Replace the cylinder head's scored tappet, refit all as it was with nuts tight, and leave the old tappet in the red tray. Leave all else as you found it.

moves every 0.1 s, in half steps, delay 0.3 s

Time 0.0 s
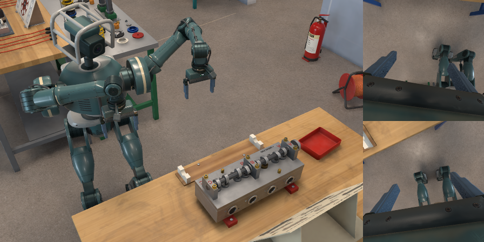C541 R437742516500600500407500464110e363700516 L517742576500600500407500463110e507699650

hold
R500496500 L500496500
R500488500e500488500 L500488500e500488500
R500474500e500474500 L500474500e500474500
R500462500e500462500 L500462500e500462500
R500454500e501456502 L500454500e500456500
R500448500e501454502 L500448500e497454499
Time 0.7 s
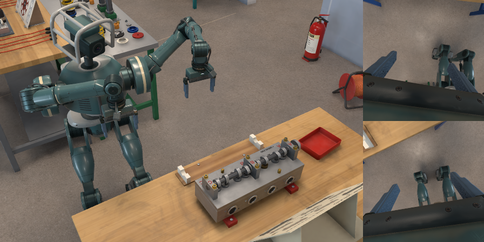C541 R437739516500600500407500464110e363697516 L517739576500600500407500463110e507696650

R500454500e501458502 L500454500e497456499
R500458500e500460500 L500458500e500460500
R500460500e500460500 L500460500e500460500
R500460500e500460500 L500460500e500460500
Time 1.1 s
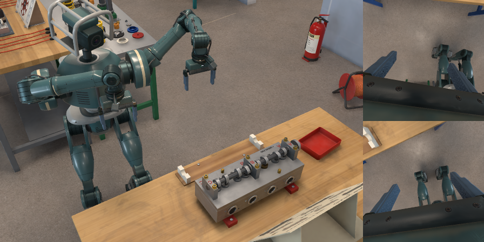C541 R437729516500600500407500464110e364688516 L517729576500600500407500463110e506686649

R500462500e500460500 L500462500e500460500
R500462500e500460500 L500462500e500462500
R500462500e499460498 L500462500e500460500
R500460500e499460498 L500460500e500460500
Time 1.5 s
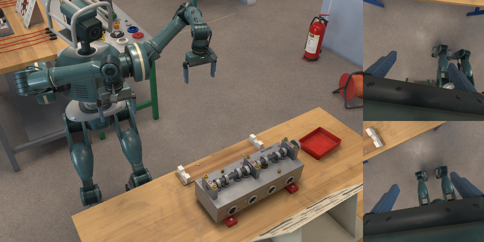C541 R437720516500600500407500464110e364679516 L517720576500600500407500463110e506678649

R500460500e499460498 L500460500e500460500
R500458500e500458500 L500458500e500458500
R500460500e500458500 L500460500e500460500
R500460500e500458500 L500460500e500460500
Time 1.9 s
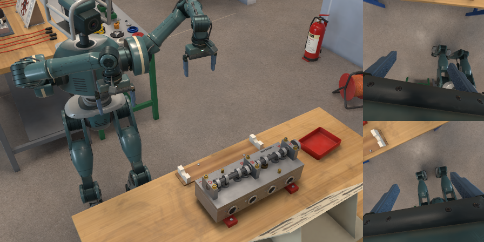C541 R438711516500600500407500464110e364670516 L517711576500600500407500463110e506669649

R500464500e499462498 L500466500e503462501
R500474500e499466496 L500474500e503466501
R500486500e499480496 L500486500e503480501
Re499494498
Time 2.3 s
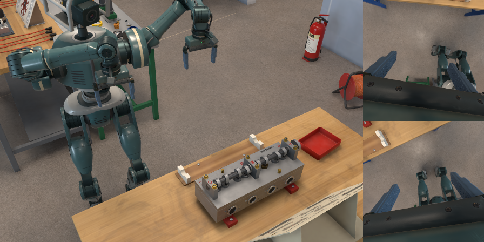C541 R437703516500600500407500464110e363661516 L517703576500600500407500463110e506660650

R500500500
hold
hold
hold
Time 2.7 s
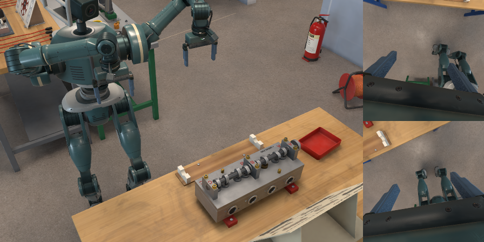C541 R437701516500600500407500464110e363659516 L517702576500600500407500463110e507658650

hold
R503500503502502499500
R508502510507506495500
R514504516512512491500
R518504521515516490500e497502499
R523502528519520489500e497502499
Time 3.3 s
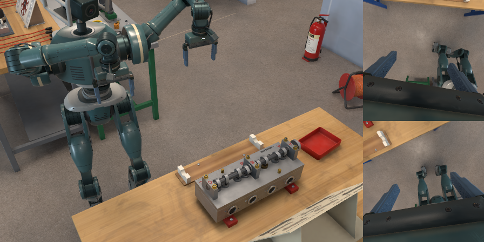C541 R438701517502600502406502466110e363659515 L517701576500600500407500463110e507657650

R528500535525524487500e496506495
R534498541530528484500e495508493
R538492544535534485500e495510493
R542484550544540486500e495512491
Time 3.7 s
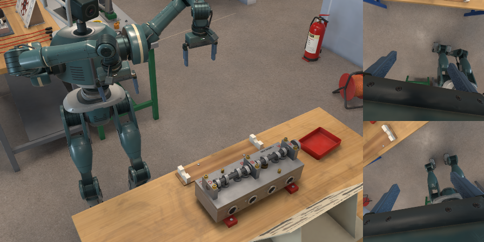C541 R443702523512598515403514482110e363660515 L517701576500600500407500463110e507658650

R546478549551544488500e494514489
R550470548556550490500e494514489
R551458545564554493500e492514490
R553446540571556497500e491518488
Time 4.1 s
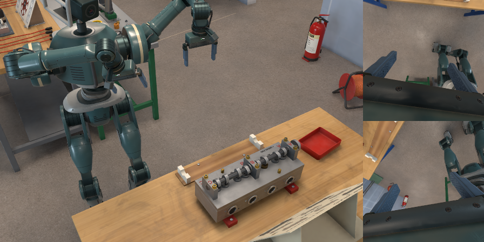C541 R452699533529587539405525517110e362663513 L517701576500600500407500463110e507658650

R554438529577558501500e493520486
R555430516586560507500e491520486
R555424499596560511500e491522486
R552422479602558516500e489524487
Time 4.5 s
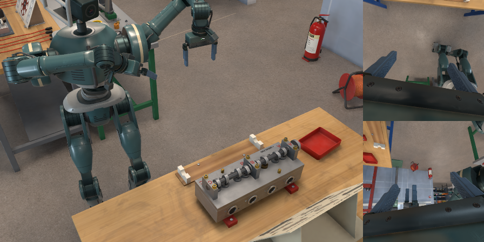C541 R464688541553560560422505563110e361666511 L517701576500600500407500463110e507657650

R550422458610558521500e489524487
R545430438618556525500e489524487
R542442418623554527500e487524488
R535458399627550527500e489526487
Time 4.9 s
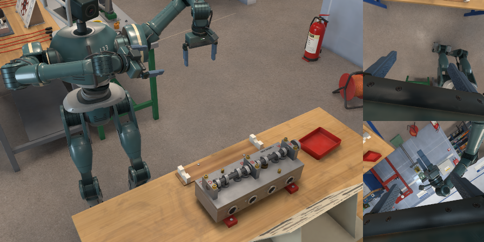C541 R475672538576520561458443571110e359670508 L517701576500600500407500463110e507658650

R528478385634548527500e489528487
R519504378638544526500e485528488
R510530372639544525500
R501554376639542523500
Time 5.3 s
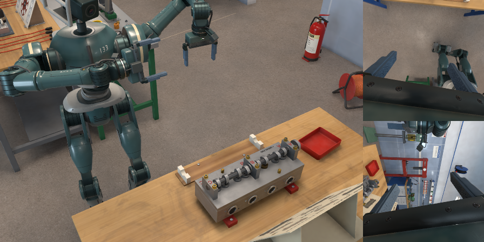C541 R483662517595491531491400500110e356675506 L517701576500600500407500463110e507657650

R491578384638544521500
R479600397635544520500e490526491
R467622410636548522500e486522492
R449634421632554522500e486522492
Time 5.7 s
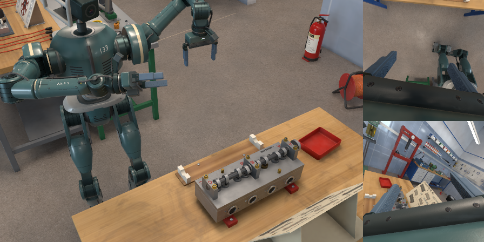C541 R483673491599497490490449415110e354681504 L517701576500600500407500463110e507658650

R433636433618558525500e483520494
R418630439598560528500e479518495
R402616443578558531500e475520495
R391602447559554533500e473520495
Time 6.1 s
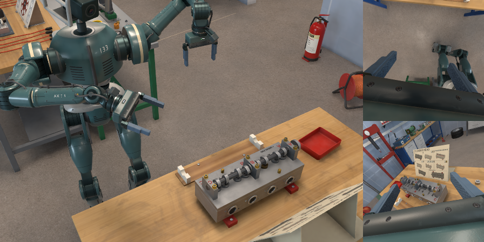C541 R473701473587535466454535418110e350686502 L517701576500600500407500463110e507658650

R385586455549548535500e473514497
R382576465543542535500e471514498
R387564478538538533500e476510498
R389556488535534532500e476514498
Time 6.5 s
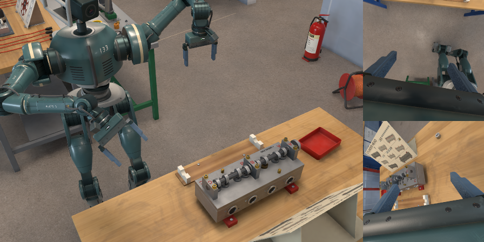C541 R449724462559571462420549467110e344690501 L517701576500600500407500463110e507658650

R395548498533532531500e480510499
R404538506532528529500e481508501
R414528509529524526500e483508500
R421522512525522523500e483512500
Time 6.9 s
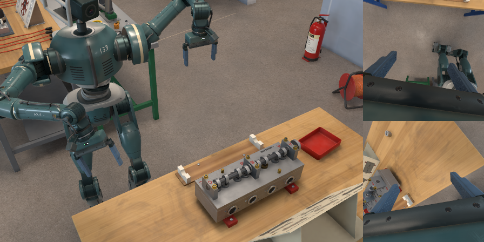C541 R425737460531591473406533503110e338693501 L517701576500600500407500463110e507658650

R430518513523518521500
R441514513520514518500
R451510512516514515500
R460506513513510512500
